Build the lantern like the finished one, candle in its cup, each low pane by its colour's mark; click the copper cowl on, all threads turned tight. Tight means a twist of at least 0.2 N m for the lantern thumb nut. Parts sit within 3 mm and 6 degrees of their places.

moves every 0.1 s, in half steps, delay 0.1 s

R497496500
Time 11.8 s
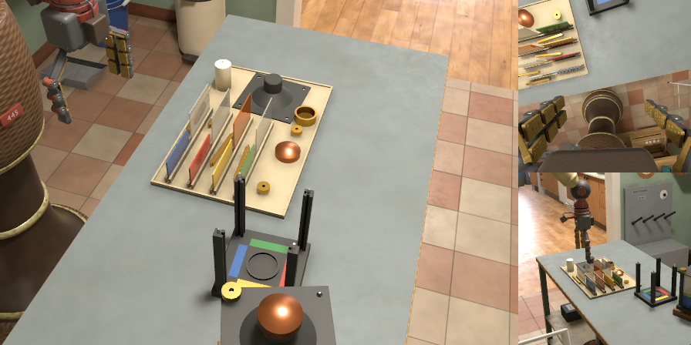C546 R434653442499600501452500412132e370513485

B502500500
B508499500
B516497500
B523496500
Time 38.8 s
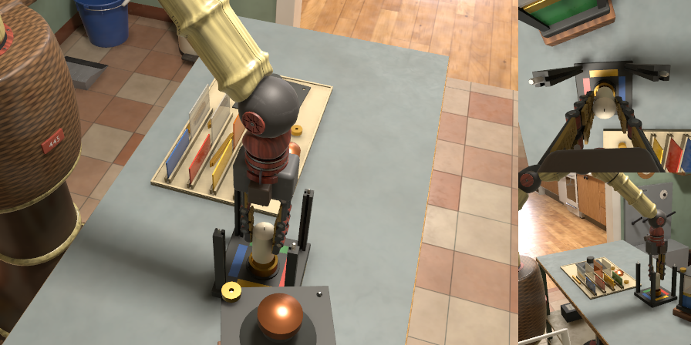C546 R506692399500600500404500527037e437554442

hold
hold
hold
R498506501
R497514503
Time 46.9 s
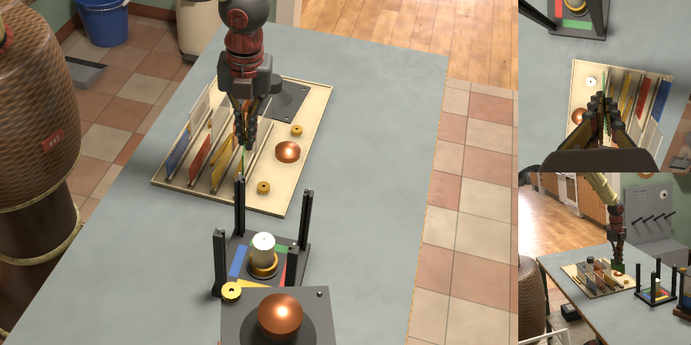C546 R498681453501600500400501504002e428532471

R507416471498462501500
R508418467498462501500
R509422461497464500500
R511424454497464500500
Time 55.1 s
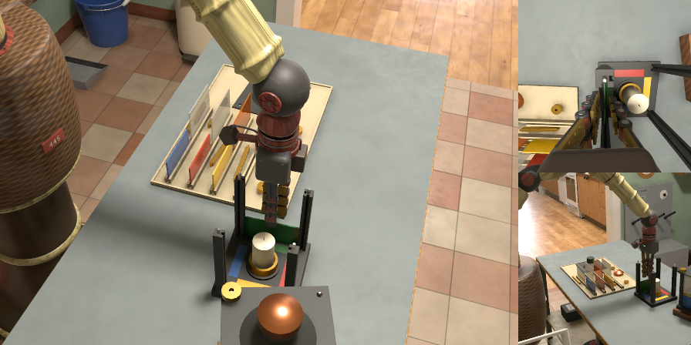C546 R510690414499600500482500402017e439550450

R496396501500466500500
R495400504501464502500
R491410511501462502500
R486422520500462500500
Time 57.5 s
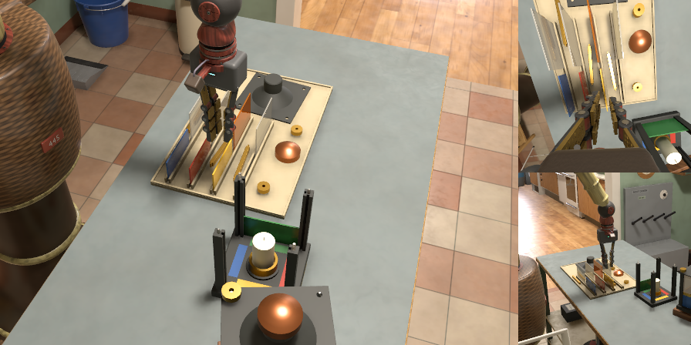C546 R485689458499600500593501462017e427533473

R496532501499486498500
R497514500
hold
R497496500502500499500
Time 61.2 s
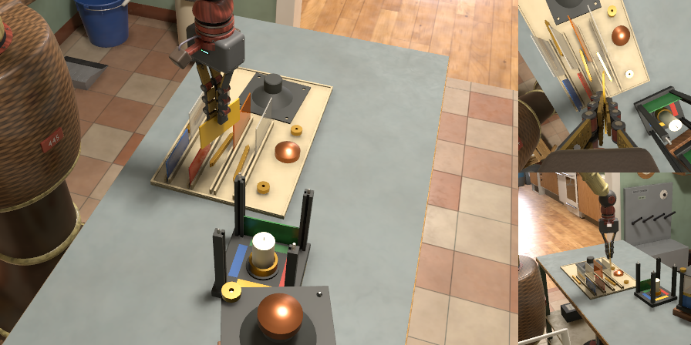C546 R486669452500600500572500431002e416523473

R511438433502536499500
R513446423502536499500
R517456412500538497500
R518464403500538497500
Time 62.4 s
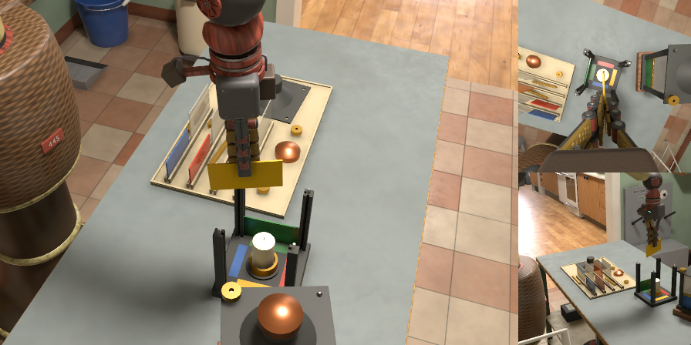C546 R499647393506600501497501400002e418529448

R507524449497532497500
R505536469497528497500
R502538487497520497500
R500528497499514496500
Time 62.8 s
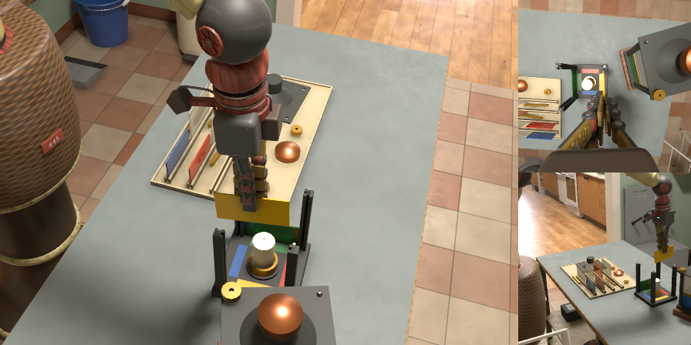C546 R500654384507600498477500403002e421534443

R497516503
hold
hold
hold
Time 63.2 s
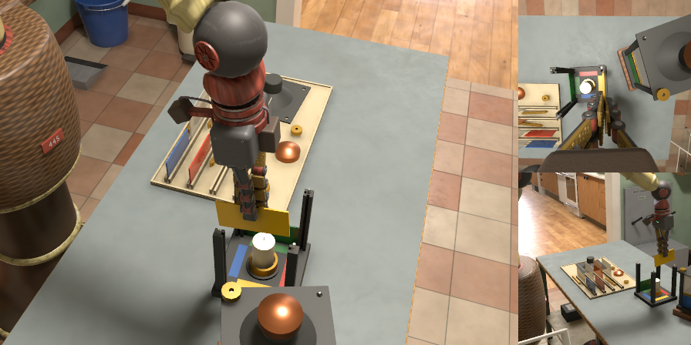C546 R500657384508600498474500404002e421535442

hold
hold
R500496503
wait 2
R497496503
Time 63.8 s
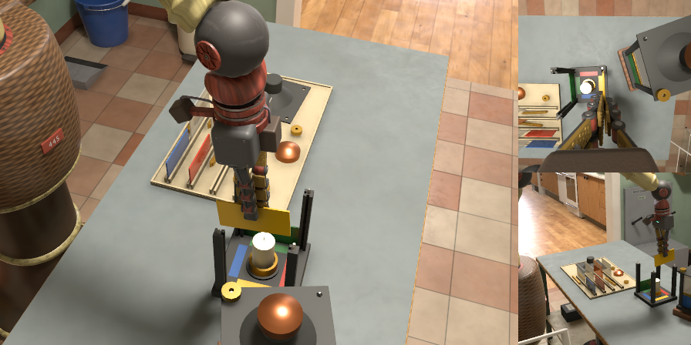C546 R500657385508600498474500403002e421535442

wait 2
R500502503500500503500
R503506503
R501510502
R500508500
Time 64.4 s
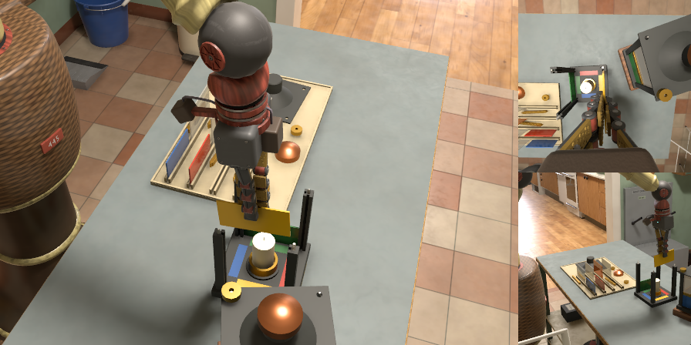C546 R501658385507600498474500403002e422536442

R498512501
R497516503
R497518503
R497518500
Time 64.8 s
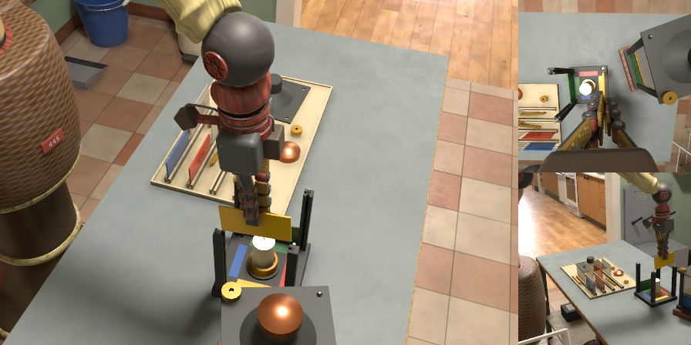C546 R501662385507600498474500403002e424538441

R497512500500500503500
R497508500502500506500
R503508500503500510500
R504512499503500513500
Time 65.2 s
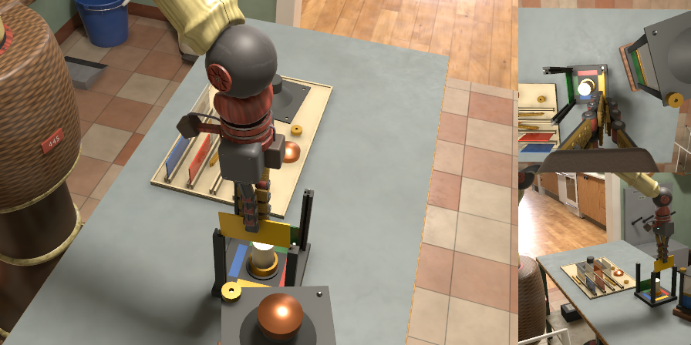C546 R501665385504600499474500403002e427541440

R503510500
Re518510490
R496494501500500500500
R496494501
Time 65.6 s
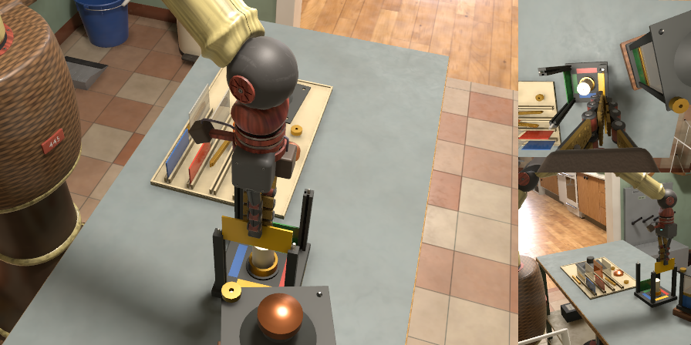C546 R502667385499600500474500403002e429543439

hold
R500500500
R500514500
R498532501
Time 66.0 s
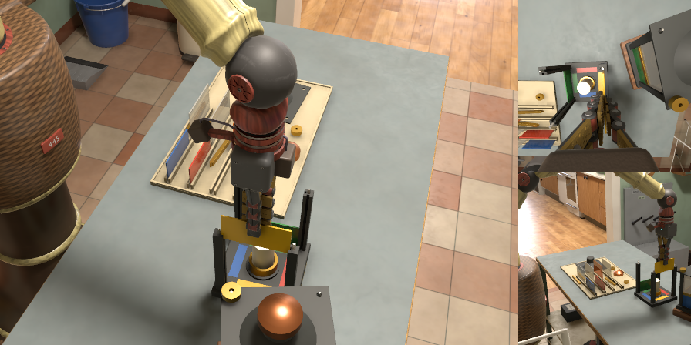C546 R502667385499600500474500403002e430544438

R496554501
R496568501
R497578500
R498578501
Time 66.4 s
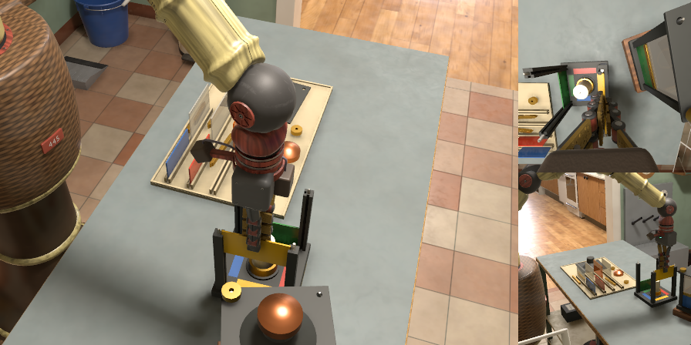C546 R502680385498600501474500403002e433552436

R497576503
R496570501
R497552500
R498534501
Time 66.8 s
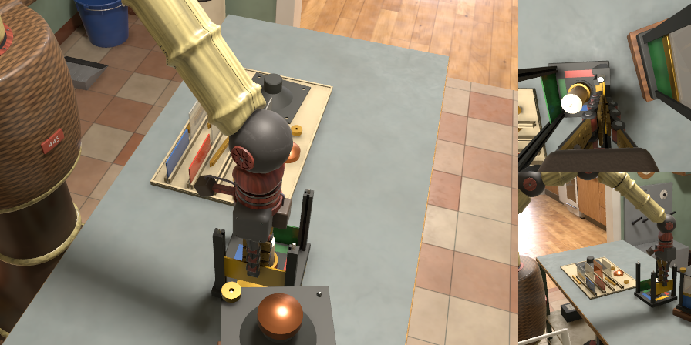C546 R502697385498600501474500403002e437561433

R498522501
R496518501500500500511
R497508500
hold
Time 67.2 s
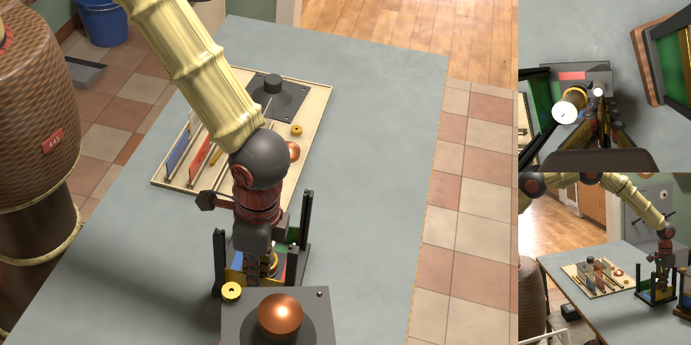C546 R502702385498600501474500403002e438563432

hold
hold
R498498501
hold
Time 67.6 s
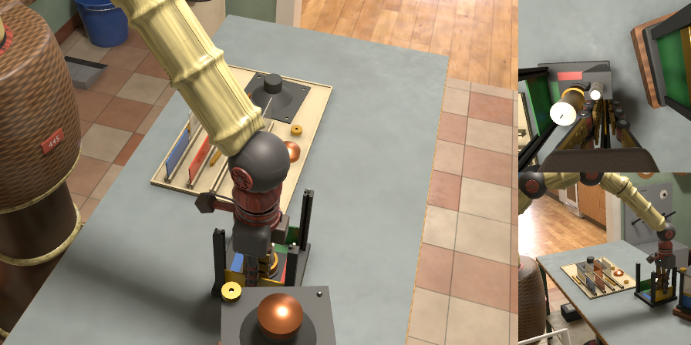C546 R502703385498600501474500403017e438564432

hold
hold
R498478501
R498458501500498500500
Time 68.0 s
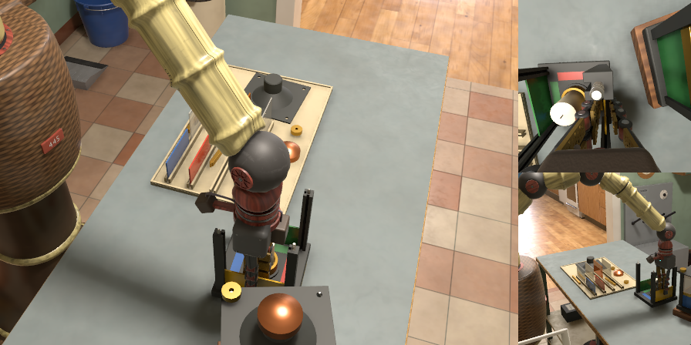C546 R502702385498600501474500403017e438563432

R498432501499490498500
R494416502500482500500
R497400503500474500500
R497394503500470500500
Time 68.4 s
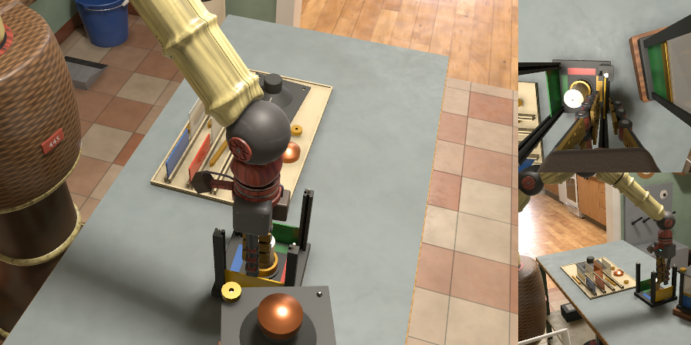C546 R502688385499600500483500401017e435555435

R497394508501466502500
R492400518501464502500
R487416534498464501500
R481432548498464501500
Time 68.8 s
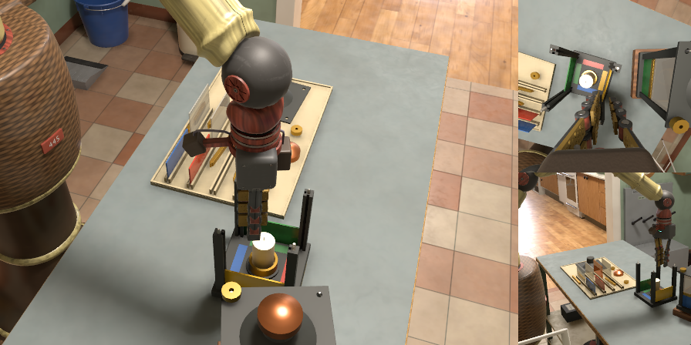C546 R500664389499600499512499401017e427539442

R475454563501462502500
R471474574501462502500
R468496588501464502500
R464508596500466500500
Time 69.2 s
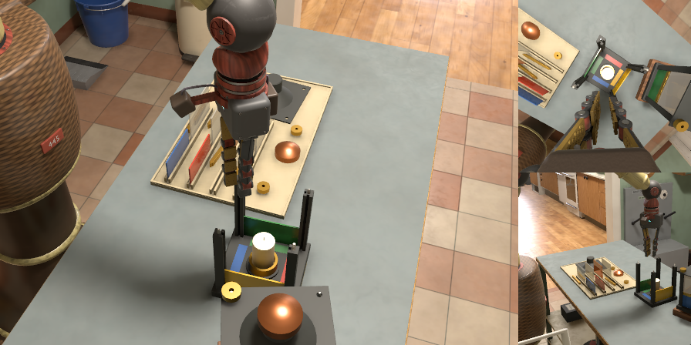C546 R496658402499600499536499407017e422532449

R463518598500468500500
R461522596503470500500
R461526596503470500500
R463526598501468502500
